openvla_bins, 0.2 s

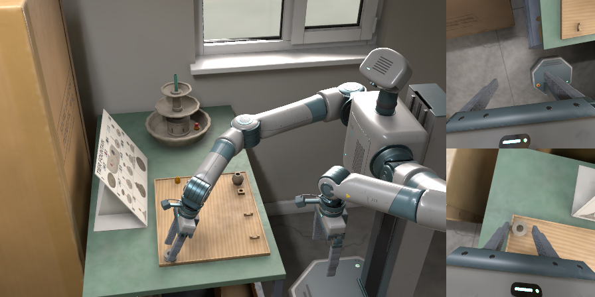R -177 338 1719, -37 80 48, -19 -57 80, 64. L 286 298 1459, 0 81 58, -12 -58 81, 128. Base. Camera 1321, 0 -82 -58

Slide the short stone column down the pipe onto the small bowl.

128 134 133 128 128 128 128 128 128 128 128 128 128 255 128 128 128
